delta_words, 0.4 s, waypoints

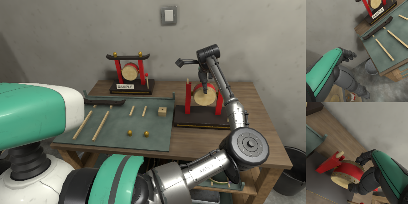R 191 466 697, 13 99 -3, 15 1 99, 52, tips 15 11 125, 24 79 126, 6 79 126, -10 42 56, -22 42 51. L -556 404 550, 0 100 0, -15 0 -99, 96, tips 15 12 123, 21 -106 124, 4 -106 125, -12 -107 122, -28 -104 102. Base. Camera 1436, -5 61 79, 100 9 0

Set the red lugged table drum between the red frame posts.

R down 27 near 1 tipaway 0 close 15t502527495i499486498m500486496r500500500l501499500 L right 0
